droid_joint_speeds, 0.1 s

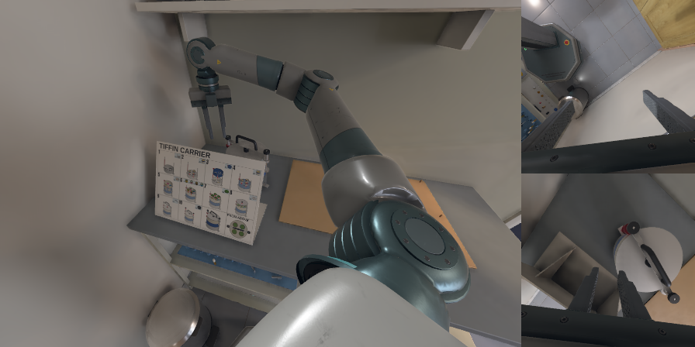R joints 101 48 -85 85 -84 104 68, 655 -363 1131, 1 -1 -100, -50 -87 0, 36. L joints 62 127 -39 129 121 -100 12, 198 554 1193, 0 0 -100, 0 100 0, 128. Torso joints 727. Base. Head -45 41. Camera 113 -58 1460, 53 -53 -66, -70 -71 0

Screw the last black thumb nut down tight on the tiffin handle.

[0.00, -0.01, 0.02, 0.08, 0.02, 0.01, 0.09, 0.53, 0.00, 0.00, 0.00, 0.00, 0.00, 0.00, 0.00, 0.00, 0.000, 0.000, 0.000, 0.00, 0.00, 0.00]
